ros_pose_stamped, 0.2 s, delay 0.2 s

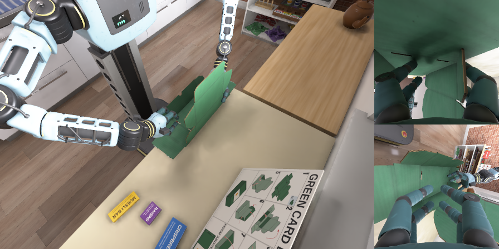R 400 -141 844, -5 79 -61, -13 60 79, 12, tips 19 -14 131, 19 15 131, -19 12 131, -19 -13 131. L 440 100 768, 29 -70 -65, 92 39 -1, 75, tips 18 47 131, 19 -43 130, -19 -38 131, -19 44 131. Base. Camera 718 -396 1443, -36 39 -85, 78 62 -5
right_pose: {position: {x: 0.4004, y: -0.1412, z: 0.8437}, orientation: {x: -0.071, y: 0.894, z: 0.443, w: 0.009}}
right_gripper: {position: 0.0122}
right_thumb: {thumb_x: 0.0187, thumb_y: -0.0135, thumb_z: 0.1309}
right_index: {index_x: 0.0186, index_y: 0.0149, index_z: 0.1307}
right_middle: {middle_x: -0.0186, middle_y: 0.0124, middle_z: 0.1310}
right_ring: {ring_x: -0.0186, ring_y: -0.0128, ring_z: 0.1309}
left_pose: {position: {x: 0.4398, y: 0.1002, z: 0.7681}, orientation: {x: 0.499, y: 0.760, z: -0.233, w: 0.345}}
left_gripper: {position: 0.0747}
left_thumb: {thumb_x: 0.0184, thumb_y: 0.0474, thumb_z: 0.1307}
left_index: {index_x: 0.0186, index_y: -0.0435, index_z: 0.1296}
left_middle: {middle_x: -0.0186, middle_y: -0.0375, middle_z: 0.1311}
left_ring: {ring_x: -0.0186, ring_y: 0.0438, ring_z: 0.1309}
base: {forward: 0.0000, left: 0.0000, turn_left: 0.000}

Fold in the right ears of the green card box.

right_pose: {position: {x: 0.3938, y: -0.1475, z: 0.8446}, orientation: {x: -0.033, y: 0.886, z: 0.462, w: 0.023}}
right_gripper: {position: 0.0022}
right_thumb: {thumb_x: 0.0187, thumb_y: -0.0055, thumb_z: 0.1309}
right_index: {index_x: 0.0186, index_y: 0.0137, index_z: 0.1307}
right_middle: {middle_x: -0.0186, middle_y: 0.0046, middle_z: 0.1310}
right_ring: {ring_x: -0.0186, ring_y: -0.0053, ring_z: 0.1309}
left_pose: {position: {x: 0.4363, y: 0.0994, z: 0.7548}, orientation: {x: 0.509, y: 0.754, z: -0.219, w: 0.353}}
left_gripper: {position: 0.0597}
left_thumb: {thumb_x: 0.0183, thumb_y: 0.0446, thumb_z: 0.1310}
left_index: {index_x: 0.0186, index_y: -0.0416, index_z: 0.1306}
left_middle: {middle_x: -0.0186, middle_y: -0.0400, middle_z: 0.1311}
left_ring: {ring_x: -0.0186, ring_y: 0.0405, ring_z: 0.1309}
base: {forward: -0.0001, left: 0.0000, turn_left: 0.000}
